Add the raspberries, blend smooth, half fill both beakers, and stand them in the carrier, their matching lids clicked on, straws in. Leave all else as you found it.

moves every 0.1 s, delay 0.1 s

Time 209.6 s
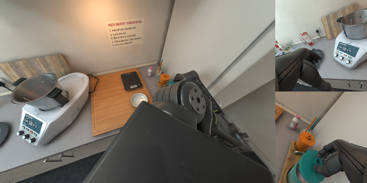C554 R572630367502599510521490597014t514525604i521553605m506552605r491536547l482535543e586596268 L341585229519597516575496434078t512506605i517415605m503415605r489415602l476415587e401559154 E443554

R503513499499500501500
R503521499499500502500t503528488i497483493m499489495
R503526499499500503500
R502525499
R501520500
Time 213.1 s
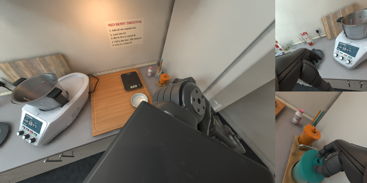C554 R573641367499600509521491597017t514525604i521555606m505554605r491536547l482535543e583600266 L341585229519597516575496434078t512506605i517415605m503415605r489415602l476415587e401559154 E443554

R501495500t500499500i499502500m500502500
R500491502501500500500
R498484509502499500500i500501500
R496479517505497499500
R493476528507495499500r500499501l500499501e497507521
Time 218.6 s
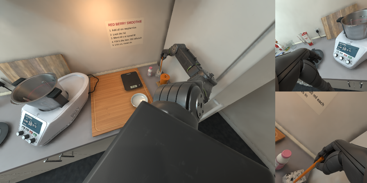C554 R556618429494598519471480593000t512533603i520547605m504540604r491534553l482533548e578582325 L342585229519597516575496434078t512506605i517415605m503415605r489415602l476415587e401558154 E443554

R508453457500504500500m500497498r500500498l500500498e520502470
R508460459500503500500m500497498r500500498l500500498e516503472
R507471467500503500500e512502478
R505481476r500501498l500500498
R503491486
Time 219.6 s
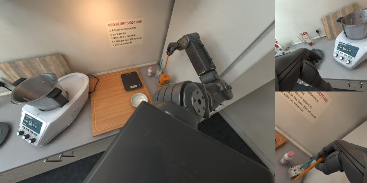C554 R559597410496598520476480595000t513532604i520547605m505539604r492535548l482534543e587583312 L341585229519597516575496434078t512506605i517415605m503415605r489415602l476415587e401559154 E443554

R502499494500500501500
R504500486500500503500
R507503477499500504500
R510505468499500505500
R510507469499500505500
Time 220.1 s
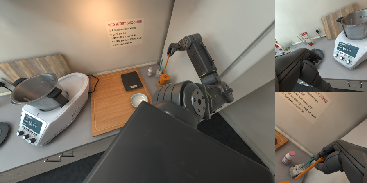C554 R560597406493598520476479595000t513532604i520547605m505539604r492536547l481535543e588585308 L341585229519597516575496434078t512506605i517415605m503415605r489415602l476415587e401559154 E443554

R508508477
R504507488t502509497i498493497m500497499
Rt502507498i498493498m500498499
hold
R501501500
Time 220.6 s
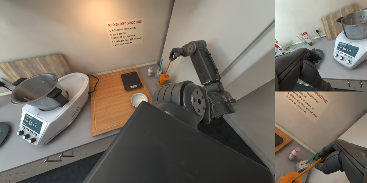C554 R562600398489598519477479595000t513532604i520546605m505538604r492536547l481535543e589589301 L341585229519597516575496434078t512506605i517415605m503415605r489415602l476415587e401559154 E443554

hold
hold
R500499497
R500499495
R500500494
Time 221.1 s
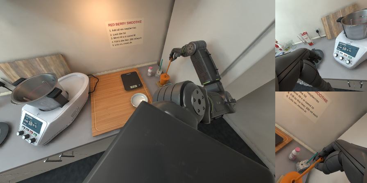C554 R562600398489598519477479595000t513531604i520546606m505538604r492536547l481535543e589589300 L341585229519597516575496434078t512506605i517415605m503415605r489415602l476415587e401559154 E443554

R500500494
hold
hold
R501499498
hold
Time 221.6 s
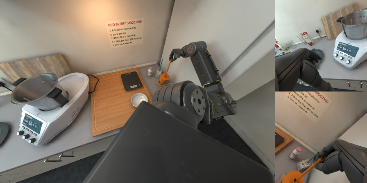C554 R562600397489598519477479595000t513531604i520546606m505538604r492536547l481535543e589589299 L341585229519597516575496434078t512506605i517415605m503415605r489415602l476415587e401559154 E443554

hold
hold
R501501498
R500504498
R500508498
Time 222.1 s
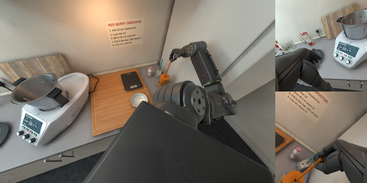C554 R562600396489598519477479595000t513531604i520546606m505538604r492536547l481535543e589589299 L341585229519597516575496434078t512506605i517415605m503415605r489415602l476415587e401559154 E443554

R500510498
R501508498
hold
R501501499
hold
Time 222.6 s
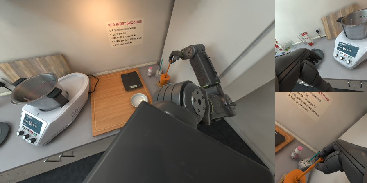C554 R562604396489598519477479595000t513531604i520546606m505538604r492536547l481535543e589591298 L341585229519597516575496434078t512506605i517415605m503415605r489415602l476415587e401559154 E443554

hold
R505502501
R509504503
R509510503
R506513502
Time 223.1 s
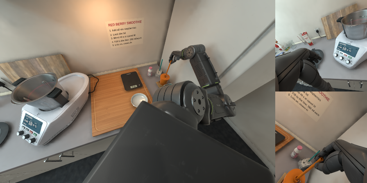C554 R563604396489598519477479595000t513531604i520546606m505538604r492536547l481535543e589591298 L341585229519597516575496434078t512506605i517415605m503415605r489415602l476415587e401559154 E443554

R503512500
hold
hold
hold
hold
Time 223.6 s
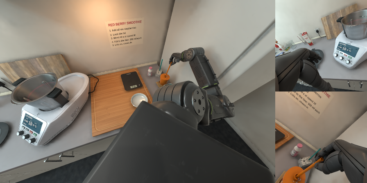C554 R564608397489598519477479595000t514531604i520546606m505538604r492536547l481535543e588592297 L341585229519597516575496434078t512506605i517415605m503415605r489415602l476415587e401559154 E443554

R499505500
R497511502
R496521503
R496529503
R498535502
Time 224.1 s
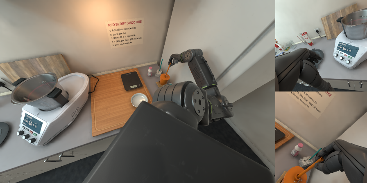C554 R563611398489598519477479595000t514531604i520546606m505538604r492536547l481535543e587593297 L341585229519597516575496434078t512506605i517415605m503415605r489415602l476415587e401559154 E443554

R499537500
R500535499
R501529498
R501521499
R501513499t501505499i499495498m500499500
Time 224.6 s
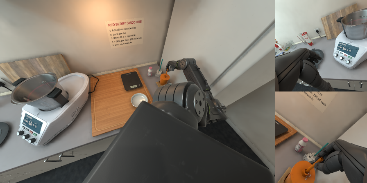C554 R562626398489598519477479595000t514531604i520546606m505538604r492536547l481535543e584598296 L341585229519597516575496434078t512506605i517415605m503415605r489415602l476415587e401559154 E443554

Rt500502500i500498500m500499500
Rt500499500i500501500m500501500
Ri500501500m500502500
R501498499t500498500i499502500m500503500
R501494499t500497500i499502500m500503500
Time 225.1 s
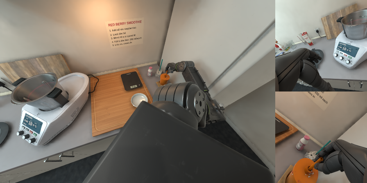C554 R562630398489598519477479595001t513530605i521548606m505538604r492536547l481535543e583599295 L341585229519597516575496434078t512506605i517415605m503415605r489415602l476415587e401559154 E443554

R501488499t500494499i500506499m501509500r500500501l500500501
R501479501t500493500i500509499m501516501r500499504l500499503
R501472503501502500500t499500500i500502499m500513502r500499503
R500467510502505500500t499497500i499504499m500515501r500500503l500500503e505490511
R499466519504508500500m499510501r500500503l501499503
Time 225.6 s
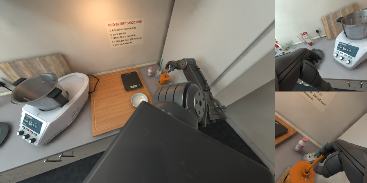C554 R562624399489598519478479595018t513524604i520556606m506552604r492535550l481534545e584598296 L341585229519597516575496434078t512506605i517415605m503415605r489415602l476415587e401559154 E443554

R498473531505512500500i500502500m499503500l501499503
R497482541506515499500m500497500
R496494550505518498500m500496500r500500502
R495502554503520498500i500499500l500500501
R495508557501520498500
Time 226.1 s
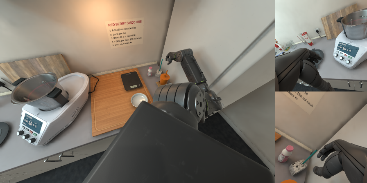C554 R561614413494596526494473596023t512522604i520557605m505558605r492535554l482533549e581596308 L341585229519597516575496434078t512506605i517415605m503415605r489415602l476415587e401559154 E443554

R496511556498520498500r500499501
R496511551496519498500
R497509544495517498500
R499505533496513499500
R501502522497509499500
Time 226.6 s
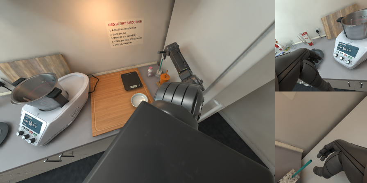C554 R559619435503597523520477595022t512522604i520557605m505557605r492534556l482533550e569591329 L341585229519597516575496434078t512506605i517415605m503415605r489415602l476415587e401558154 E443554

R501500511
R501500504
hold
hold
hold
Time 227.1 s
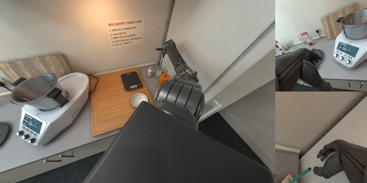C554 R559619441505598520528479594022t512522604i520557605m505557605r492534556l482533550e564586336 L342585229519597516575496434078t512506605i517415605m503415605r489415602l476415587e401558154 E443554

hold
R500508498
R500516497
R500525496
R500529497500499499500
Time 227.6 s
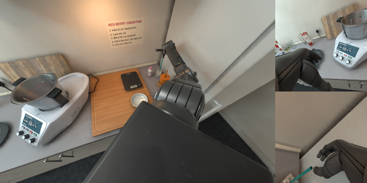C554 R559622441506598520528479594022t512522604i520557605m505557605r492534556l482533550e563587336 L342585229519597516575496434078t512506605i517415605m503415605r489415602l476415587e401558154 E443554

R500526497
R500520498t500502500i500498500m500498500
R500511498500500500500t500504500i500496500m500496500
Ri500496500m500496500
Rt500504500i500496500m500496500
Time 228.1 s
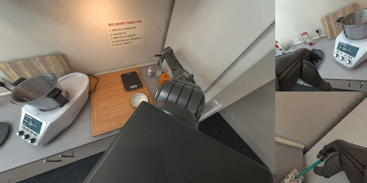C554 R559632440506598520527479594019t512524604i520555605m505555605r492534556l482533550e561590335 L342585229519597516575496434078t512506605i517415605m503415605r489415602l476415587e401558154 E443554

Rt500503500i500496500m500496500
Rt500503500i500496500m500496500
Rt500503500i500495500m500495500
Rt500504500i500495500m500495500
Ri500495500m500495500
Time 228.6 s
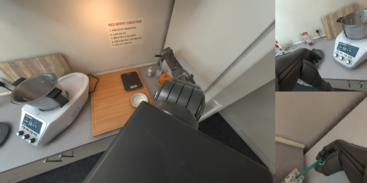C554 R559632440506598520527479594007t513529604i520549605m505549605r492534556l482533550e561591335 L342585229519597516575496434078t512506605i517415605m503415605r489415602l476415587e401558154 E443554

R501494499i500495500m500495500
R501488499i499498499m500499499
R501477497t501508497i499497498m500499498r500500498l500500499e509491500
R501469493500499500500t502513495i499496497m500497497l501500498
R503462485500496500500i499495498r500500497
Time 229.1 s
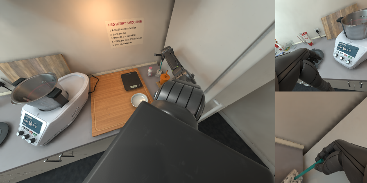C554 R559629440506598520527479594002t512530604i520545605m505545605r492534555l482533550e562590335 L342585229519597516575496434078t512506605i517415605m503415605r489415602l476415587e401558154 E443554

R504460475500494501500t501510497i498494498m499495498l501500498
R506461463500491500500t501509497i498493498r500500498l500500498
R508461454500488500500r500500498l500500498
R510460450499487500500m500497499r500500498l500500498
R510456451499488500500
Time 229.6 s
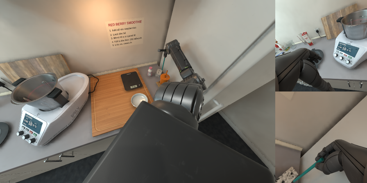C554 R561613430504598521518479596000t512532604i520546606m504543604r492534552l482533546e572590326 L342585229519597516575496434078t512506605i517415605m503415605r489415602l476415587e401558154 E443554

R509452454499489500500t501510497m500497499r500500498l500501498e525495473
R509449458500489500500e530481475
R508446460500489500500e530474479
R507445461499490500500r500501498l500501499e528471481
R507450461499490500500e523475481
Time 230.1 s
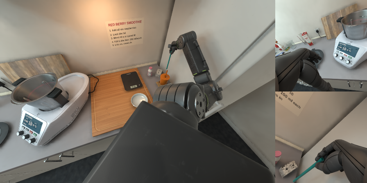C554 R564593411501598521502479598000t512533604i520546606m505543604r492534549l482534544e584587314 L341585229519597516575496434078t512506605i517415605m503415605r489415602l476415587e401559154 E443554

R506458461499490500500e518482481
R507476461499490500500e517488473
R507495461499490500500t501510496r499501499e515497465
R508518460500490501500e510510456
R509534460500490501500
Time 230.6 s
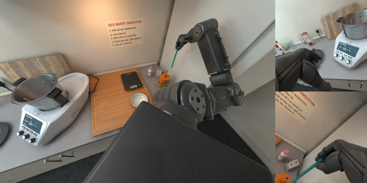C554 R566579395498598521487479597000t512533604i520546606m505543604r492535547l482535543e592580304 L341585229519597516575496434078t512506605i517415605m503415605r489415602l476415587e401559154 E443554

R508541462500490501500
R507540466499492501500
R505532474499494501500
R504523482499495500500
R502513491
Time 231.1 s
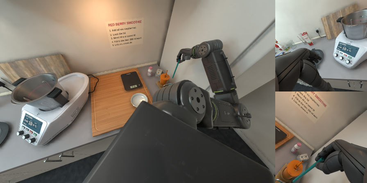C554 R569593380495598520475479595000t512533604i520546606m505543604r491535547l482535543e592589285 L341585229519597516575496434078t512506605i517415605m503415605r489415602l476415587e401559155 E443554

hold
R501502499
hold
hold
hold
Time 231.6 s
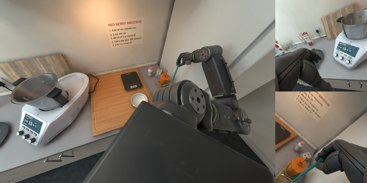C554 R569597378495598520473480594000t512533604i520546606m505543604r491535547l482535543e591590282 L341585229519597516575496434078t512506605i517415605m503415605r489415602l476415587e401559154 E443554

R503500491500500501500
R505502482500500502500
R508505471500500504500
R510507467500500504500
R508508473500500503500
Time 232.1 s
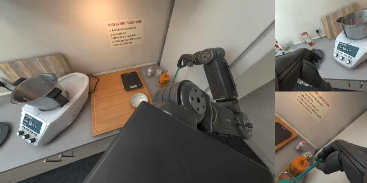C554 R570597373493598520473479594000t512533604i520546606m505543604r491535547l482535543e591591277 L341585229519597516575496434078t512506605i517415605m503415605r489415602l476415587e401559154 E443554

R505508484500500502500
R502506493
hold
R501502500
hold
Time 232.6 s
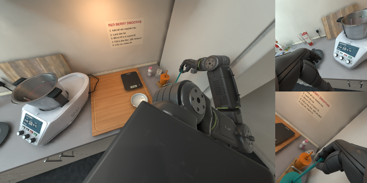C554 R572600366490597520474478594000t512533604i520546606m505543604r491535547l482535543e588594270 L341585229519597516575496434078t512506605i517415605m503415605r489415602l476415587e401559155 E443554

hold
hold
hold
hold
R501500501
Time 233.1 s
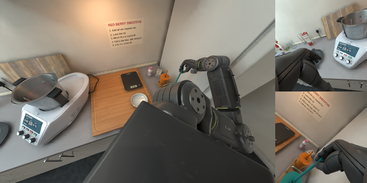C554 R572600366490598520474478594000t512533604i520546606m505543604r491535547l482535543e588594270 L341585229519597516575496434078t512506605i517415605m503415605r489415602l476415587e401559155 E443554

hold
hold
R501500500
hold
hold
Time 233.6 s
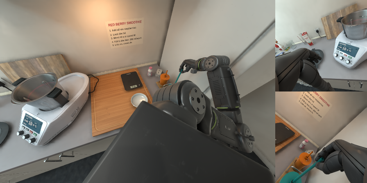C554 R572600367490598520474478594000t512533604i520546606m505543604r491535547l482535543e588594270 L341585229519597516575496434078t512506605i517415605m503415605r489415602l476415587e401559154 E443554

R501501500
R500503500
R500508500
R500511500
R501509500
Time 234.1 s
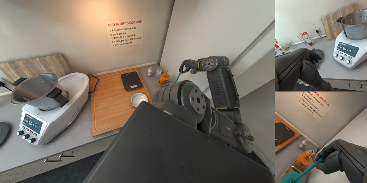C554 R572601367490598520474478594000t512533604i520546606m505543604r491535547l482535543e588594270 L341585229519597516575496434078t512506605i517415605m503415605r489415602l476415587e401559154 E443554

hold
hold
hold
hold
hold
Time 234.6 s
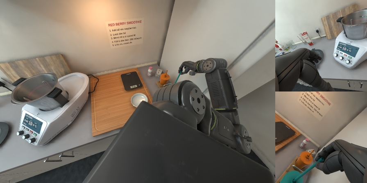C554 R572604367490598520474478594000t512533604i520546606m505543604r491535547l482535543e587595269 L341585229519597516575496434078t512506605i517415605m503415605r489415602l476415587e401559154 E443554

R501496500
R501493500
R501491499
R501491499
R501493499
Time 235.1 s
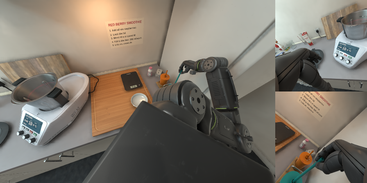C554 R572602367490598520474478594000t512533604i520546606m505543604r491535547l482535543e588594270 L341585229519597516575496434078t512506605i517415605m503415605r489415602l476415587e401559154 E443554

hold
hold
hold
R501502501
R501504501
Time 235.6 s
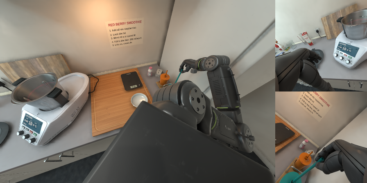C554 R572600367490598520474478594000t512533604i520546606m505543604r491535547l482535543e588594270 L341585229519597516575496434078t512506605i517415605m503415605r489415602l476415587e401559154 E443554

R501508501
R501510500
R501509499
hold
hold
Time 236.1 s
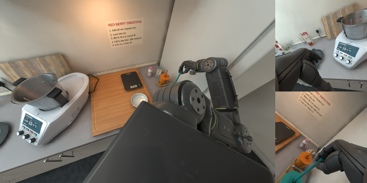C554 R572603367490598520474478594000t512533604i520546606m505543604r491535547l482535543e587595269 L341585229519597516575496434078t512506605i517415605m503415605r489415602l476415587e401559154 E443554

hold
hold
R505502502
R509504504
R509510504
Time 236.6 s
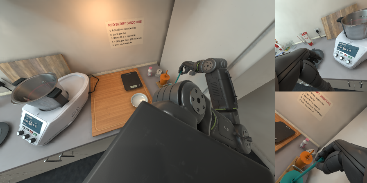C554 R573604367490598520474478594000t512533604i520546606m505543604r491535547l482535543e587595269 L341585229519597516575496434078t512506605i517415605m503415605r489415602l476415587e401559154 E443554

R506514502
R503512500
hold
hold
hold
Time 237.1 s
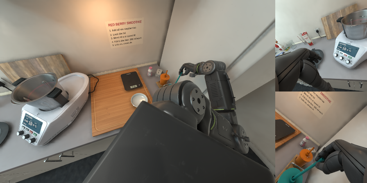C554 R575608368490598520474478594000t512534603i520546606m505543604r491535547l482535543e586596269 L341585229519597516575496434078t512506605i517415605m503415605r489415602l476415587e401559154 E443554

R498505499
R496511498
R494521496
R494529496
R496535497
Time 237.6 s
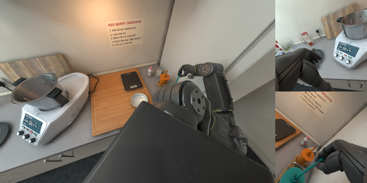C554 R573611367490598520474478594000t512534603i520546606m505543604r491535547l482535543e585598268 L341585229519597516575496434078t512506605i517415605m503415605r489415602l476415587e401559154 E443554

R498538498
R500535499
R501530500
R501522500
R501514500r500501500
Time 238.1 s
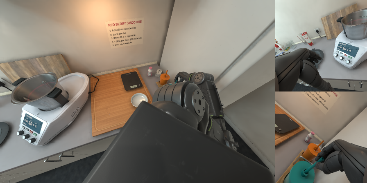C554 R572626367490597520474478594000t512534603i520546606m505542604r491535547l482535543e580603265 L341585229519597516575496434078t512506605i517415605m503415605r489415602l476415587e401559154 E443554

Rt501505498i499497498m500501499r500500501l500500501
Rt501495500i500505499m501509500r500499503l501498503
R501500499t500489501i501509500m501513501r500498507l501498505
Rt500488501i501509500m501513502r500499504l500499505
Rt500492501i500507500m500510502r500500502
